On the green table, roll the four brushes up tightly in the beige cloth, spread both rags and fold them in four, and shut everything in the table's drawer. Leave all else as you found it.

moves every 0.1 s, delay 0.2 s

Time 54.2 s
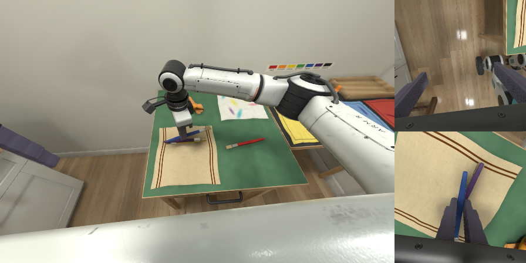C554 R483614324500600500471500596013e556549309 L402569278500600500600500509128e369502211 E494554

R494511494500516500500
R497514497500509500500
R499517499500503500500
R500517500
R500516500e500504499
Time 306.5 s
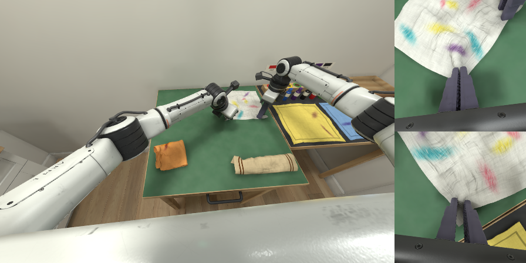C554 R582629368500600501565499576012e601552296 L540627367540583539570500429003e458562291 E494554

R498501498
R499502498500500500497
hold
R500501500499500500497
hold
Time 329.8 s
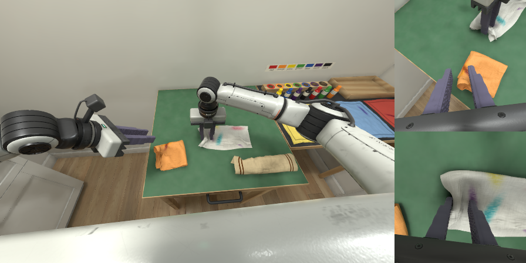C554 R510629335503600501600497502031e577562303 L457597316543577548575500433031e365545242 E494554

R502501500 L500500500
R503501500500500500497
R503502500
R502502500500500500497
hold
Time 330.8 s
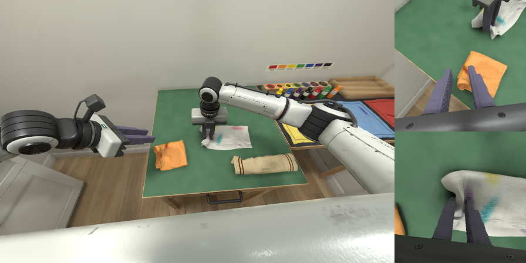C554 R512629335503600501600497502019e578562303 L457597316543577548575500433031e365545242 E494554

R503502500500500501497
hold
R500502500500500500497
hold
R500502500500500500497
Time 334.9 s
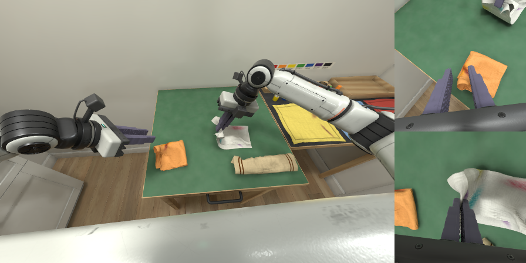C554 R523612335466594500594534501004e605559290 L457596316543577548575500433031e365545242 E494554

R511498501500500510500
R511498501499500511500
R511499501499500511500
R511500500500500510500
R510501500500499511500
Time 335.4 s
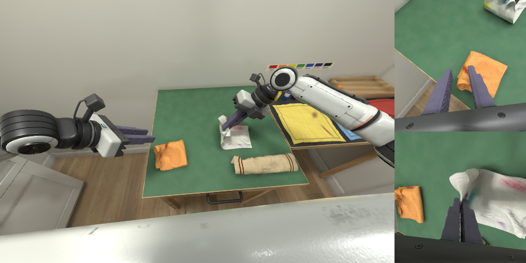C554 R529611335448585499585552501004e615560280 L457596316543577548575500433031e365545242 E494554

R510502500499499511500
R511502500499500511500
R512503500500500511500
R512504499500500512500
R512504500500500512500
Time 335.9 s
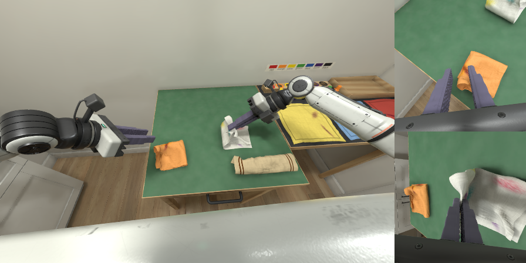C554 R535612335431573498573569502004e620562272 L457596316543577548575500433031e365545242 E494554

R511504501500500511500
R510505500500500511500
R509505499499500509500
R509505500499500507500
R508506500500500506500
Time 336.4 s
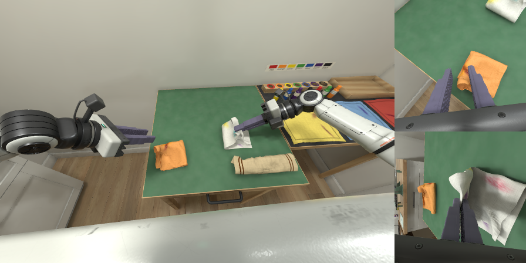C554 R542615335418557498557582501004e621565266 L457596316543577548575500433031e365545242 E494554

R507507500500500507500
R507508500500500507500
R507507500500500506500
R504504500
hold
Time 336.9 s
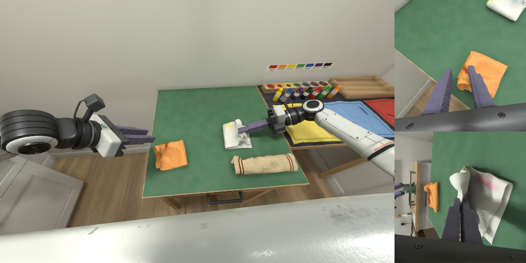C554 R546618335411546498546589501004e620569265 L457596316543577548575500433031e365545242 E494554

R500500500500500500500
hold
hold
hold
R500500500500500500532
R501499500
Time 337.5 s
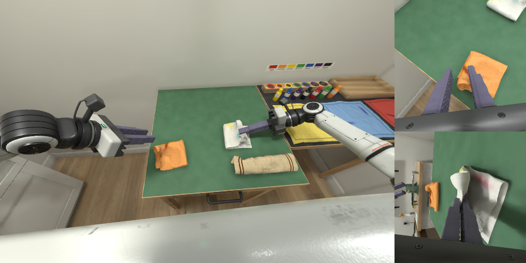C554 R546619335411546498546589501004e620570265 L457596316543577548575500433031e365545242 E494554

R501498500
R501497500
R501498499
hold
R500500500
hold
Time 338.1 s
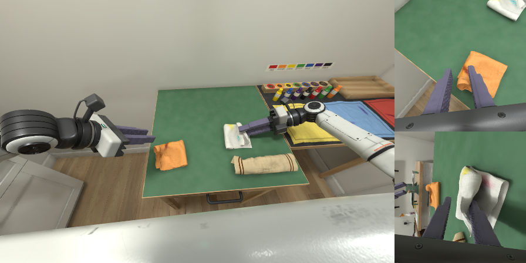C554 R547618335411546498546589501036e620569265 L457596316543577548575500433031e365545242 E494554

hold
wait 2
R503500500
R506500500
R508500500
R509499500
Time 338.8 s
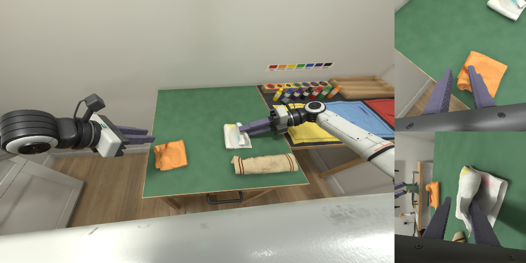C554 R548618335411546498546589501036e620569265 L457596316543577548575500433031e365545242 E494554

R510499501
R511500500e503495501
R512500500
R514499501
R514498500500500498500
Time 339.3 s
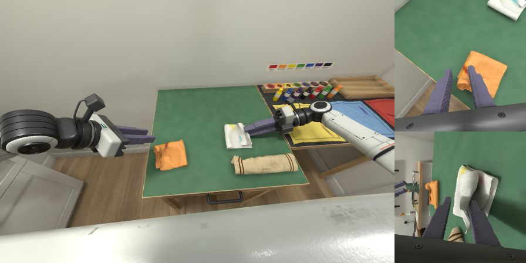C554 R554618335411546498545589501036e621567264 L457596316543577548575500433031e365545242 E494554

R515497500500500496500
R517495500500500496500
R519492500500500496500
R520491500500500496500
R519491501500500496500
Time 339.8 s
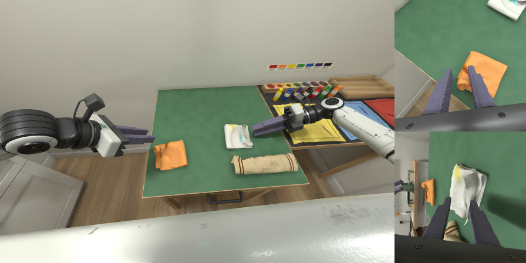C554 R563615335414551498551586501036e624563263 L457596316543577548575500433031e365545242 E494554

R512494500500500497500
hold
hold
hold
hold
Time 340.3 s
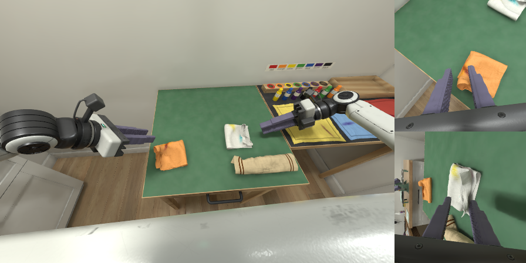C554 R568612335416554498554584501036e625560263 L457596316543577548575500433031e365545242 E494554

R497497501504494498520 L501501500499503502516
R494494501508489496500 L503501499498505505500
R493494500510487495500 L504501499498506505500
R493494499510487495500 L504502498498506505500
R493494500510488495500 L503502498498506505500
R493495500509488494500 L503503499498506506500
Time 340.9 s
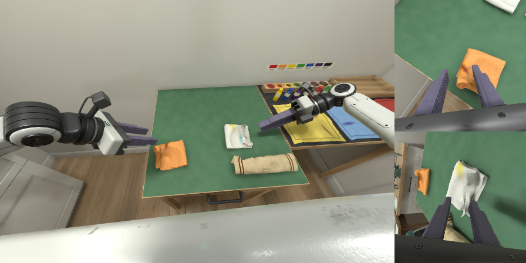C554 R565610335421561491558578523056e624560267 L458597316541581542569503427047e367546247 E494554

R493495500509487494500 L503504499498506506500
R493496500510487495500 L503503499499506505500
R493496500510488495500 L503504499498506505500
R494496500509488495500 L504504499498506505500
R494497501509487495500 L503504500498506505500
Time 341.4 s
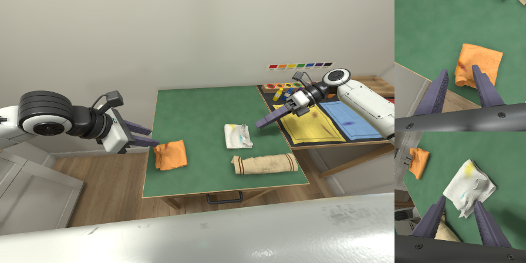C554 R562607335431571486557565550056e622559271 L460599315537586534559507419047e370546254 E494554

R493498501510487495500 L503505499498506506500
R492498500510487495500e498495506 L503505498498506506500
R493498499509488495500 L503505499498506505500
R494498500509488495500 L503505499498506505500
R493498500510487495500 L503505499499506505500
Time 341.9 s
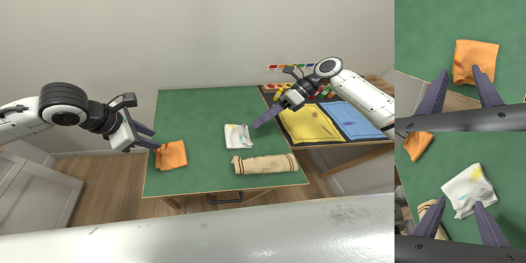C554 R558606336441579484548550572056e620558274 L461601314531591528549509413047e374547260 E494554

R493499501510487495500 L503506499499507505500
R493499501510488495500 L503506499498506506500
R493499500509488495500 L503506499498506505500
R493499500509488495500 L503506499498506505500
R492499500510488495500 L503506499498506505500
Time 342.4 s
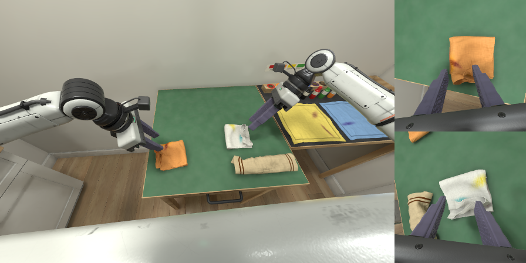C554 R554605336454588487530529591056e618557278 L463604314525595521536511407047e379547268 E494554

R493500500510487495500 L503506499498506505500
R493500500509487495500 L503507499498506506500
R493500500509488495500 L503507499498506506500
R493500500510488495500 L502507499499506505500
R493500500509488495500 L503506499498505505500
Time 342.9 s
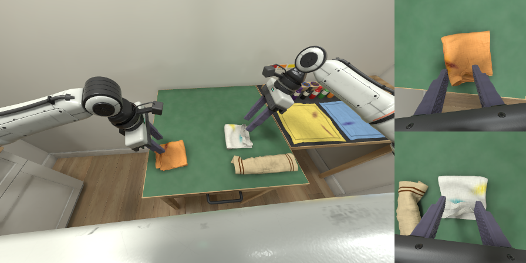C554 R550605336466594494509509599056e616557280 L465608313516598514524510403047e385548275 E494554

R492503501505493493500 L503507499497503505500
R491507501502498491500 L504508499497501504500
R490510500501500491500 L503509499496500504500
R491513500500500491500 L503510499496500504500
R492517500500500490500 L503511499496500504500
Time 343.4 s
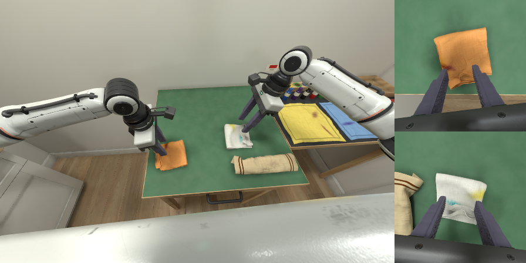C554 R545608336480598500498500600056e612558285 L467612313508599508518506402047e391549280 E494554

R492518501500500490500 L503511499496499504500
R494517500500500490500 L502510499496499504500
R496515500500500491500 L501510499496500504500
R498514500500500495500 L501510499
R500513500 L500509500
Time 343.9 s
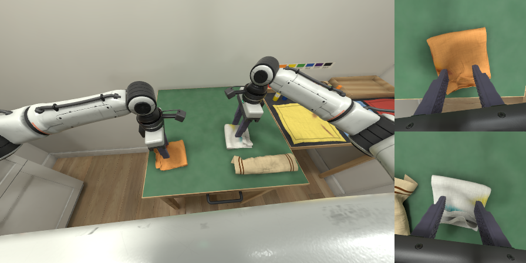C554 R542617336499600500498500600056e602561292 L468618312500600500518500402047e398551285 E494554

R501512500 L499509500e501500500
R501511500 L499508500
R501509500 L499506501
R501507500 L499505500
R503504500 L497504499
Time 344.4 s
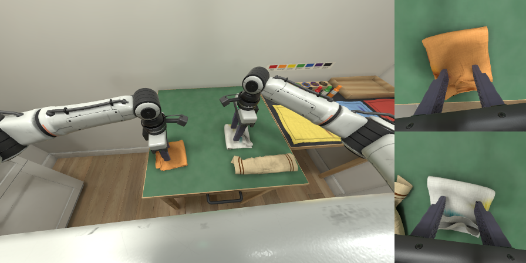C554 R542623336500600500498500600056e601563291 L468623312500600500518500402047e398552284 E494554

R506502500 L496502499
R509500500 L494501499
R511500500 L492501498
R512501500 L490501498
R513501501 L490500498
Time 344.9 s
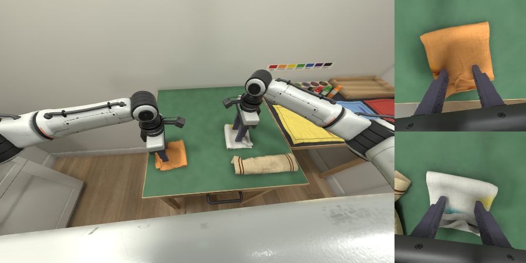C554 R546625336500600500498500600056e604563289 L465625312500600500518500402047e396553283 E494554

R513500501 L490500499
R513500500 L491501498
R511501500 L491501498
R510501500 L492501499
R510501500 L492501499
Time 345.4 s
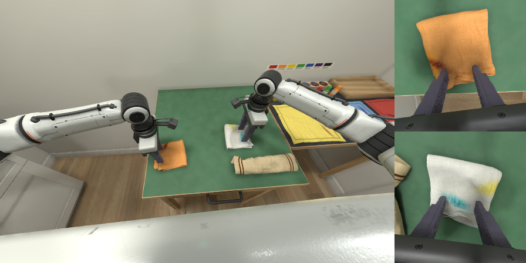C554 R553625337500600500498500600056e608562286 L460625311500600500518500402047e391552280 E494554

R510500500 L492501499
R510500500 L493500499
R510501501 L493500499
R510501501 L492501498
R509500500 L493501498
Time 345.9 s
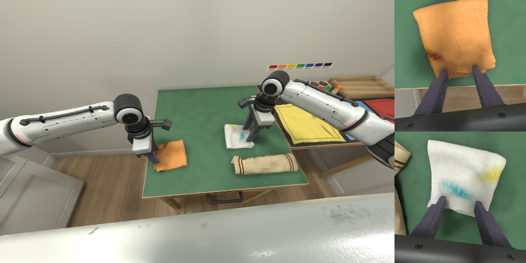C554 R558625337500600500498500600056e611561284 L455625310500600500518500402047e388552277 E494554

R509500500 L493500499
R509500500 L492499499
R509497500 L492497498
R508493500 L493493498
R508488500 L493488499
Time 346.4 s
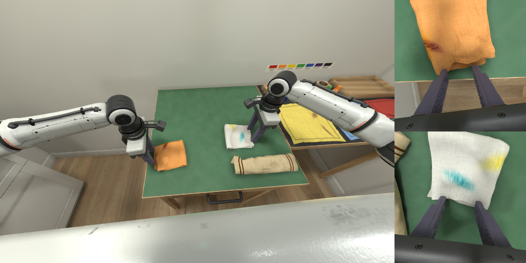C554 R563625337500600500498500600056e614559281 L451625309500600500518500402047e385551274 E494554

R508485500 L494485499
R506482501500500505500 L494482499501500495500
R505479501500500511500 L496479499502500490500
R505475500500500513500 L497475500502500488500
R504475500500500512500 L498475500502500488500
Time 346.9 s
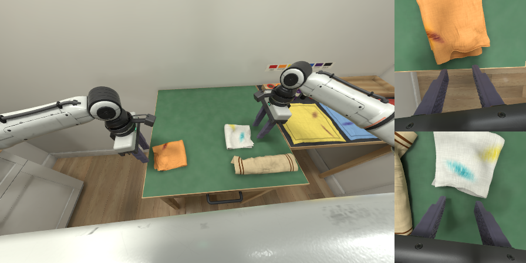C554 R567616337492600500498500600056e619555278 L448616308508600502518500402047e379547268 E494554

R502484501500500507500 L499484500501500492500
L500495500
hold
hold
L512503502499499504514
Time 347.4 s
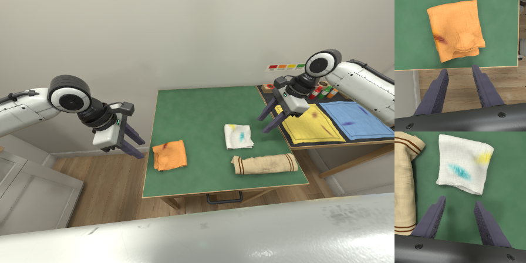C554 R568609337480598500498500600056e622553274 L447609308519598503518500402047e374545261 E494554

L524505504499499508500e524501534
R500500500 L527507505499499509500
L524509504499499508500
L520510502498499508500
R500500500 L518512502498499508500
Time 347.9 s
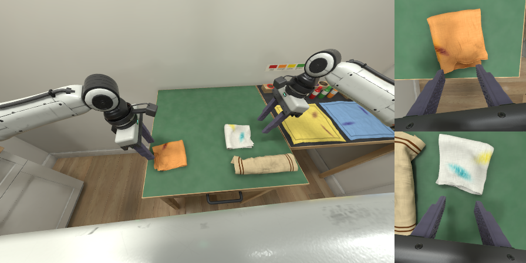C554 R568609337481598500498500600056e622553275 L457611310509600502519500402061e382546273 E494554

L517515502499500505500
L515517501
L511518501
L508517501
L505514500
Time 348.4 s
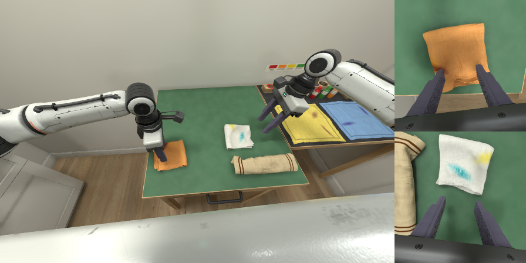C554 R568609337481598500498500600056e622553275 L467620311499600499520500402061e397550284 E494554

L502511500
L500508500
L500507500
L499506500
L500504500
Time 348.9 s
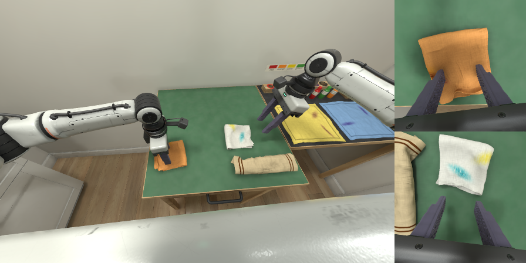C554 R568609337481598500498500600056e622553275 L468626311500600500520500402061e398553284 E494554

hold
L502500501
L504500501
L506500501
L507500501
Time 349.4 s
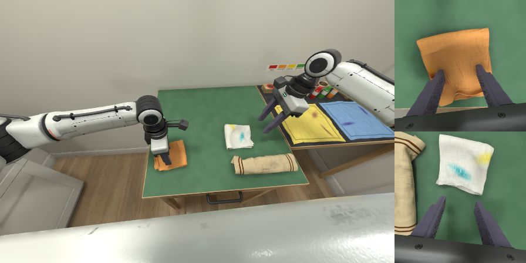C554 R568609337481598500498500600056e622553275 L469627311500600500520500402061e399554284 E494554

L508500502
L509500502
L509500502
L506500501
hold
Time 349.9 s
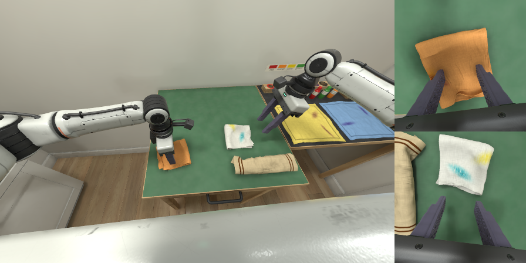C554 R568609337481598500498500600056e622553275 L473627312500600500520500402061e403555287 E494554

hold
L499490500
L499481500500499500500e497489502
L498480500500498500500e496487502
Re501497500 L496484499500498500500
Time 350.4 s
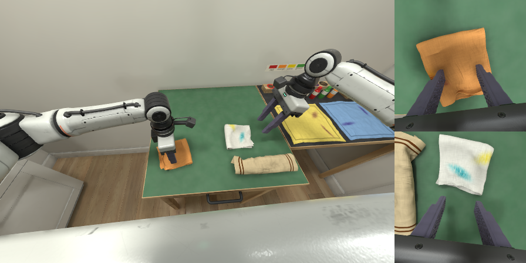C554 R568609337481598500498500600056e622553275 L473623312500600500520500402061e403553287 E494554

L492488499
L486491498500498500500
L479493496
L474494494500498500500
L473495493500498500500
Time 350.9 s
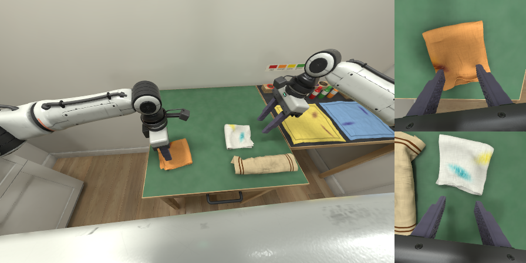C554 R568609337481598500498500600056e622552275 L467617311500600500524500403061e397549285 E494554

L476498494499498500500
L480503495
L484508496
L487513496
L490516496
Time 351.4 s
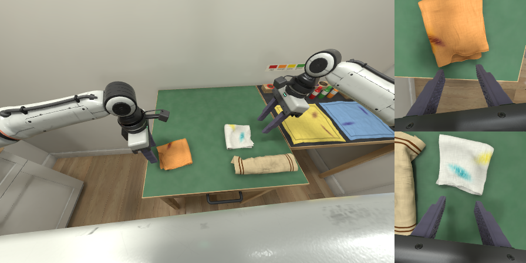C554 R568609337481598500498500600056e622552275 L455617308500600500526500404061e386548277 E494554

L494511498
hold
L500500500
hold
L500501500
L502507500
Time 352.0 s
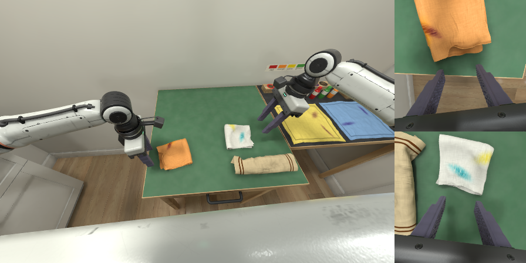C554 R568609337481598500498500600056e622552275 L452621307500600499526499404061e385550274 E494554

L505513501
L506513501
L506509501
L506506502
L506504502
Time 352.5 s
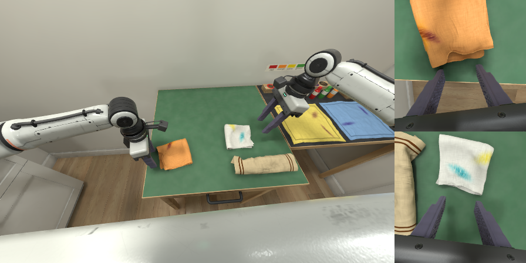C554 R568609337481598500498500600056e622552275 L454626308500600499527499404061e387552275 E494554

L506503501
L506502501
L507501502
L507500502
L507500502
